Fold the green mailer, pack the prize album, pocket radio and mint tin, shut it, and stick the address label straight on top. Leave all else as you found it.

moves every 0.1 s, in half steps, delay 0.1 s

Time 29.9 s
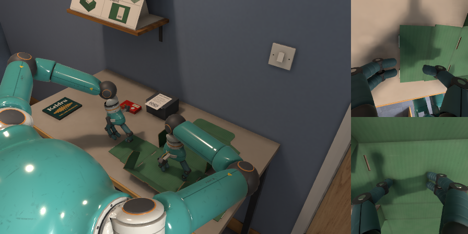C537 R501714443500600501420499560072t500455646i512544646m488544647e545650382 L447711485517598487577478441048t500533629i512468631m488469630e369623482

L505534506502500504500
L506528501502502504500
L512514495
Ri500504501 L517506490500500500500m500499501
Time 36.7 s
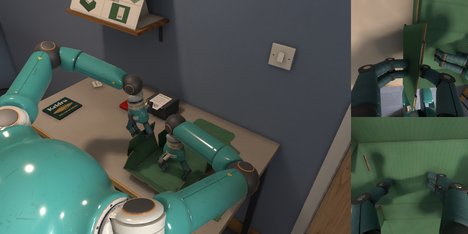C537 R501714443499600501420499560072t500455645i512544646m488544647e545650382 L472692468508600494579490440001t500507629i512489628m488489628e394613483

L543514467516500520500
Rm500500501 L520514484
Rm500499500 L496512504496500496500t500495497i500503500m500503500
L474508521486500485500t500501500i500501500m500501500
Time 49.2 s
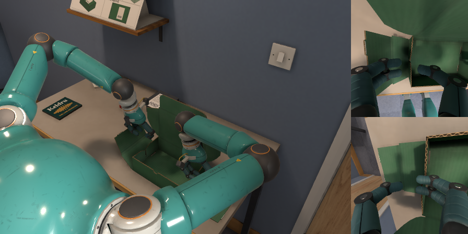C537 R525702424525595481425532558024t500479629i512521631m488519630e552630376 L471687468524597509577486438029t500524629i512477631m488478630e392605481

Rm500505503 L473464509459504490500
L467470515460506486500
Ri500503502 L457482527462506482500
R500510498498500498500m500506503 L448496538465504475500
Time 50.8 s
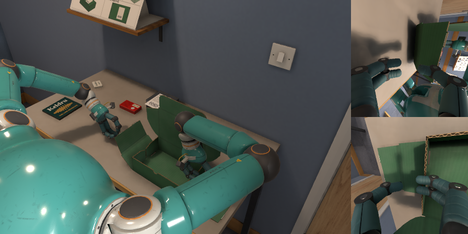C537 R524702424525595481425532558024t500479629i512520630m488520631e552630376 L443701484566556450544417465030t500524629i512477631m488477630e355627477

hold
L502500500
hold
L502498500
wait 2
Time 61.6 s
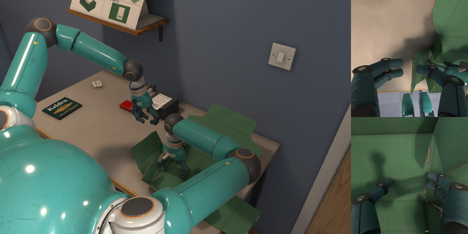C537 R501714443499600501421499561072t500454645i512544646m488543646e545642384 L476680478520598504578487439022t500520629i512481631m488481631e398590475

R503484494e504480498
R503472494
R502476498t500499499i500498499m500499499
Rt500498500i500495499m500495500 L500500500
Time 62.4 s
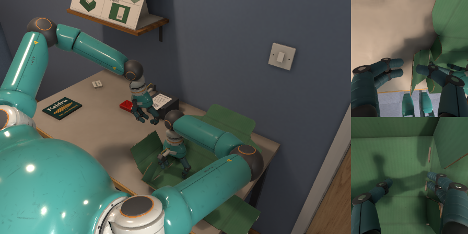C537 R501710442500600500421500561073t500455646i512545647m488545647e546638384 L476680478520598504578487439022t500520629i512481631m488481631e398590475

B500495499
B499487497
B498479496
B497474494
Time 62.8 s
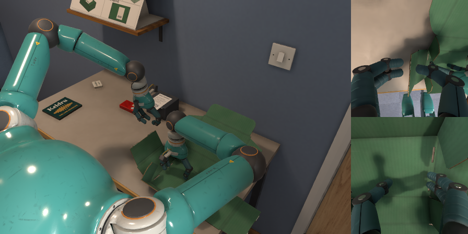C537 R504710440500600499421501561072t500455646i512545647m488544647e548638382 L479680476520598504578486439022t500520629i512481631m488481631e400590473

B497471494
B497471494
B498475495
B499482496
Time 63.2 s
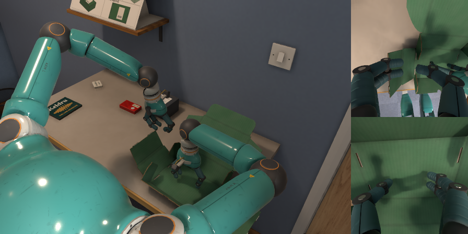C537 R515710430500600500422500563072t500455646i512545647m488544647e557638372 L491680466520598504577487438022t500520629i512481631m488481631e411590465

B499491498
hold
hold
R500500500
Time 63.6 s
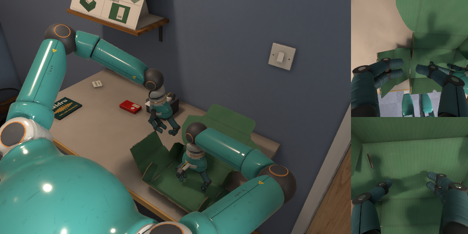C537 R518710427500600500422500563072t500455646i512545647m488544647e561638367 L494680463520598504577487437022t500520629i512481631m488481631e416590462

hold
hold
hold
hold
R502506498 L530514501
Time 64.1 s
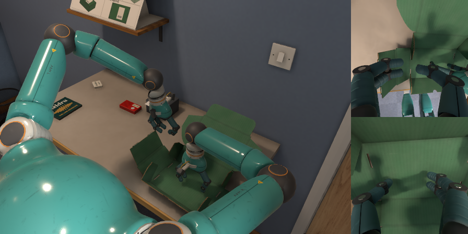C537 R518710427500600500422500563072t500455646i512545647m488544647e561638367 L494680464520598504577487437022t500520629i512481631m488481631e415590462

R502512496 L559532504500498498500
R503514494 L555556508
R504514496 L535566512
R502524498 L515544508
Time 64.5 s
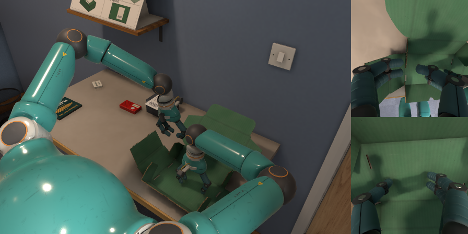C537 R518712426500600500422500563072t500455646i512545647m488544647e561639367 L503686465520598504577486438022t500520629i512481631m488481631e425594463

R500530498 L504516502
R500524496500498500500
Rm500501500
hold
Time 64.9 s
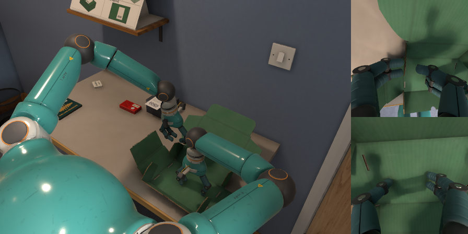C537 R518714426500600501422499563071t500455645i512544646m488543647e561641366 L504692465521598504577486438022t500520629i512481631m488481631e428598463

hold
L500520502
Rm500502500 L500540502
L502552502e520522502
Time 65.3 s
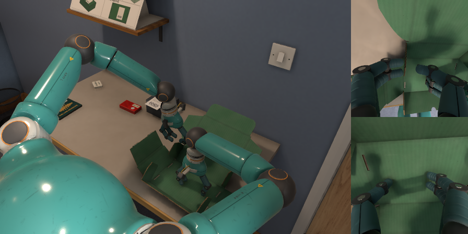C537 R518714426500600501422499563071t500455645i512544646m488543646e561641366 L504693466521598504577486438022t500520629i512481631m488481631e428599464

Rt500501500 L502546502e520518500
R502522496 L500528502
Ri500501501m500502501
hold
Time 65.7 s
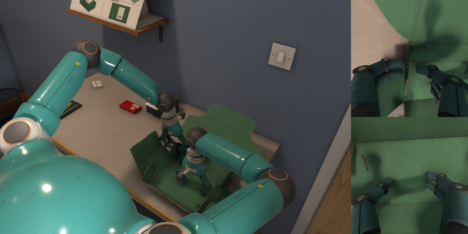C537 R518714426499600501422499563071t500455645i512544646m488543646e562641366 L504703466521598504577486438022t500520629i512481631m488481631e432603464

Rm500503501 Lt500495500i500504500m500505500
Rt500501501 Lt500494500i500505500
Li500505500m500506500
Lt500497500i500505500m500506500
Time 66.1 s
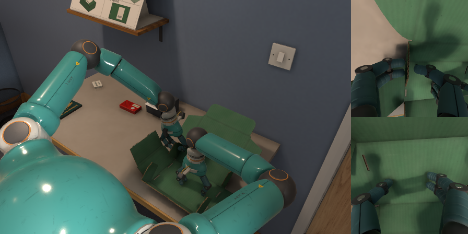C537 R518714426499600501422499563071t500455645i512544646m488544646e562641366 L504702466521598504577486438014t500516630i512484631m488485631e431603464

Ri500501501 Lt500497500i500505500m500506500
Lt500497500i500505500m500506500
Lt500497500i500505500m500506500
Lt500496500i500505500m500506499
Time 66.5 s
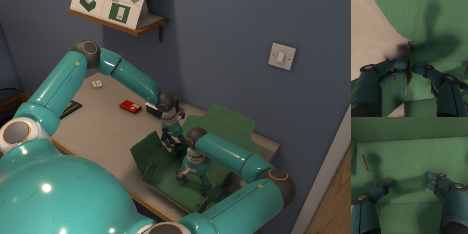C537 R518714426500600501422499563071t500455645i512544646m488544646e562641366 L504702466521598504577486438005t500512630i512490631m488491631e431603464

Lt500496500i500505500m500504499
Rm500503501 Lt500498498i500502499m500503498
Lt500493494i500506496m500508495
Lt500487489i500510492m500512491
Ri500501501 L502502500500498502500t500486489i500511492m500513491
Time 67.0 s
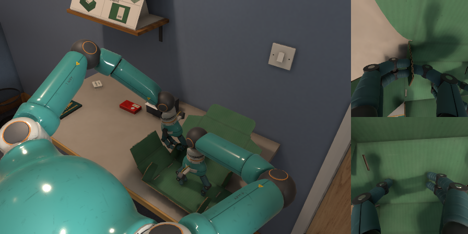C537 R518714426499600501422499563071t500455646i512544646m488543647e562641366 L504702466521598504577486438000t500510629i512494631m488494631e431603464

Rm500504500 L497500492509498509500t500486490i500512492m500514491
L492500485520500514500i500512493
L488502477523500510500e530474477
L481504472521500504500t500487491e515484486
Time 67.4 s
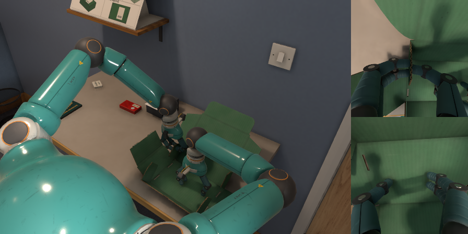C537 R518714426499600501422499563072t500455646i512544646m488544647e562641366 L503702464514598514578498438000t500509628i512494630m488494631e436600461

L477510468518500498500e502496498
L474516466515500494500e493506507
L477522468511502491500
L477526468509502491500
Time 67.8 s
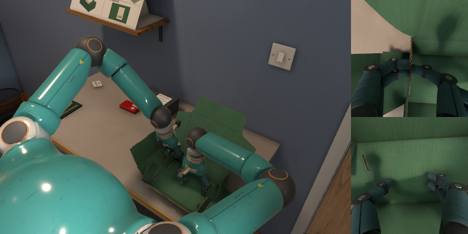C537 R518714426499600501422499563072t500455646i512544646m488545646e561641366 L498704459516595527579504438000t500509629i512494629m488495631e437598460

L479530470507502493500
L481532474506502495500
Rm500502500 L488522481
Rm500501501 Li500511495
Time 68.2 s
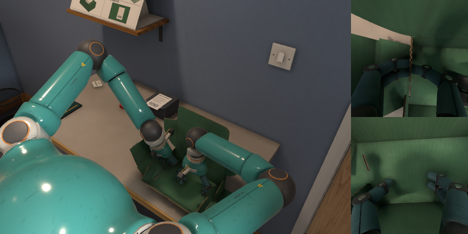C537 R518714426499600501422499563072t500455646i512544646m488545646e561641366 L495708455522592533579503438000t500509629i512494629m488495631e437601461

L495514488498502502500
Ri500502502
hold
R502520496 L495512488
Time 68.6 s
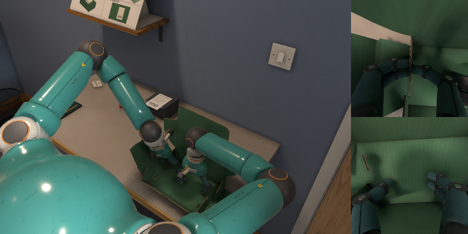C537 R518714426499600501422499563072t500455646i512544647m488545647e561641366 L495708455523591534579503438000t500509629i512494629m488495631e437602461

R502500496498500498500i500502501m500501500 L497510488
R502474496t500503496i500497495m500497496 L497508490
R500450496t500508491i500489486m500489487
R499438492t500510485i500489484m500488484 L498508496
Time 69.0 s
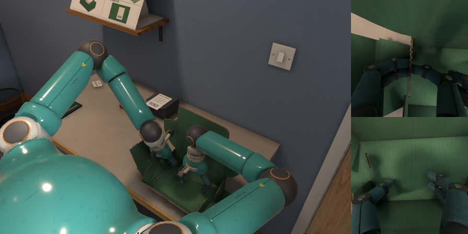C537 R519710425499600500422499563067t500458644i512541645m488542645e562640366 L495708454522592533578503438000t500509629i512494629m488495631e437601461

R501438490t500510488i500490489m500489489
R503440488t500507493i500490496m500490495
R506444481498500496500t500504497i500490498m500490498e507460491
R511450475495500494500t500503499i500494499m500494499e507460489
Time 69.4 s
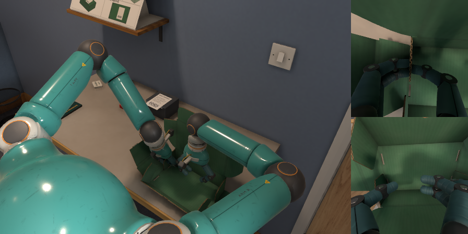C537 R519697423500600500422500563039t500470630i512527631m488527631e564633364 L495708454522592533578503438000t500509629i512494629m488495631e437601461

R518462464491500491500t500504500i500495500m500495500 L498508496500500504500i500510495m500514490
R525476455489500489500t500506500i500497500
R529492451486500485500t500505499i500499499m500498499
R531500451486500483500t500510496i500494497m500494497
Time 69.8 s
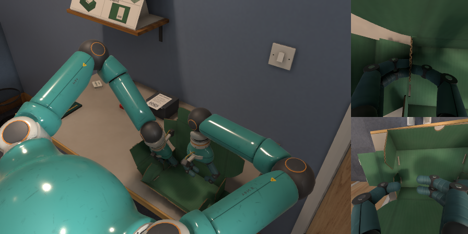C537 R524689415508600494422510562028t500475629i512521631m488521631e566625361 L495708454521592534579504438000t500509629i512494629m488495631e438601461

R531502449486500483500t500501500i500499500m500499500
R531504449486500485500t500503499i500496499m500496499
R531504451486500485500t500498502i500502501m500502501 L500508498500502502500
R529504453486500485500i500502501m500502501
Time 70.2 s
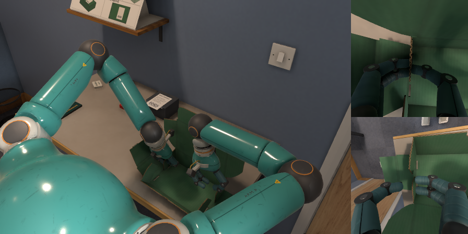C537 R531690403520597485424525561020t500480628i512517629m488518629e568623357 L495708454521592534579504438000t500509629i512494629m488495631e438601461

R517502470491500489500
hold
hold
hold
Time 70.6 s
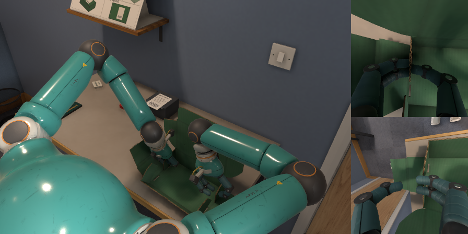C537 R534690398526595480426533559024t500479629i512520630m488520630e569623355 L495708454521592534578505438000t500509629i512494629m488495631e438601461

hold
hold
R499512492
R498524484500502500500e503506494
R499530486e504510496
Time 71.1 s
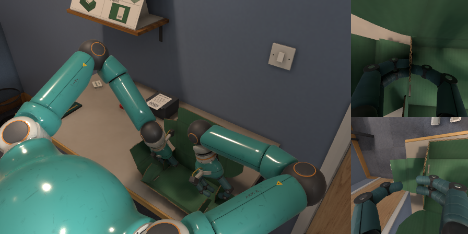C537 R534691397526594480426533559024t500479629i512520630m488520630e569623355 L495708454521592534578505438000t500509629i512494629m488495631e438601461

R500530496e502514500
R509526509e500514502
R518516520
R520516522
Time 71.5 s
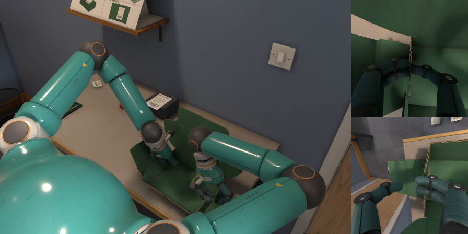C537 R535696397526595480427533560023t500479629i512518629m488520630e569625355 L495708454521592534578505438000t500509629i512494629m488495631e438601461

R520518522i500503502 Li500510496m500514489
R521520524i500504503
R520522522i500505503
R518524520i500506504
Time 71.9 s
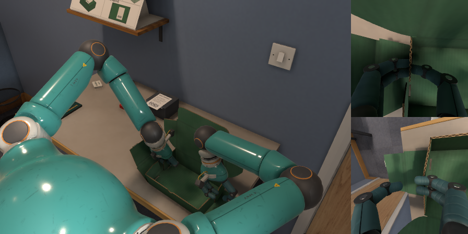C537 R539699402525595480427532560023t500479629i512517629m488520630e569627356 L495708454521592534578505438000t500509629i512494630m488495631e438601461

R516524518i500506504
R511518511
Ri500505503
Ri500505503
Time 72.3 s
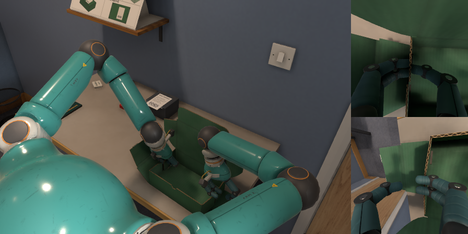C537 R542702405525595480427532560024t500479629i512519631m488520630e568629357 L495708454521592534578505438000t500509629i512494630m488495631e438601461

L498508498
R500508500498500500500
R500512500
R500518500m500501501 Lt500490493i500507497m500511491
Lt500496498i500503499m500504497
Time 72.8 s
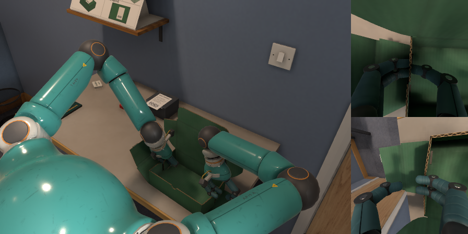C537 R542703405525595480426532560023t500478629i512519631m488519630e568630357 L495708454521592534578505438000t500509629i512494630m488495631e438601461

R502518498i500507503 Lt500501500i500499500m500499500
Rm500504503 Lt500502500i500498500m500498500
Ri500508504 Lt500504500i500497500m500497500
Ri500509505m500505504 Lt500504500i500496500m500496500
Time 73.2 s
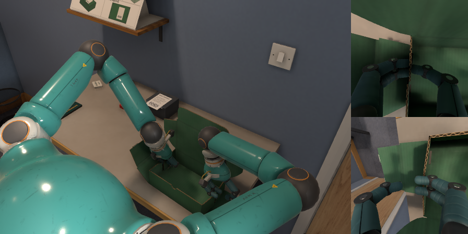C537 R541703406524595481426531560022t500478629i512518629m488517629e568630357 L494709453521592534578505438001t500511629i512493630m488493631e439602461

Rm500506504 Lt500507501i500493501m500491500
Ri500510505 Lt500504501
Ri500510505m500507504 Li500495501
hold
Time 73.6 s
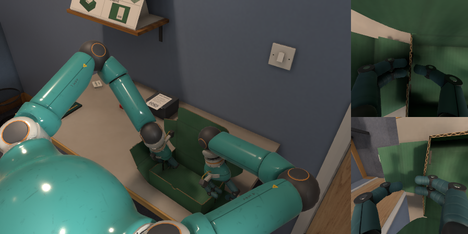C537 R541703405524595481426531560022t500479629i512518629m488517629e568630357 L494709453521592534578505438014t500517629i512487630m488486631e439602461

Ri500510505m500508504
Ri500510506m500508505
Ri500510506m500508505 L500494500
Ri500510506m500508505 L495458494498500500500e485466492
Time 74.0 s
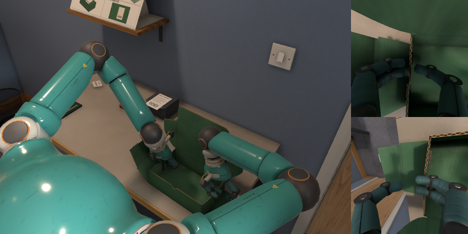C537 R541703405524595481426531560023t500479629i512519630m488518630e568630357 L494709453521592534578505438016t500517630i512484631m488484631e439602461

Ri500510505m500508504 L491420491496500500500t500503500i500496500m500497500e463436488
L485410492484502500500t500512501i500488500m500488500e429434497
Rm500508504 L479420496470504497500t500515501i500485500m500485500e402452508
Rm500508504 L480436500461506496500
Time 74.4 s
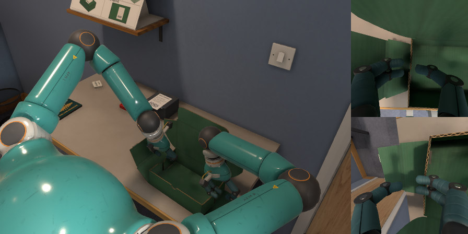C537 R542703405524595481426530560024t500478629i512520631m488519630e568630356 L492696451521593529578502437025t500521630i512480631m488480631e430591460

L482450502457506494500t500506500
L484456502457504494500
L480460504457506494500
L471466513457506490500t500500499
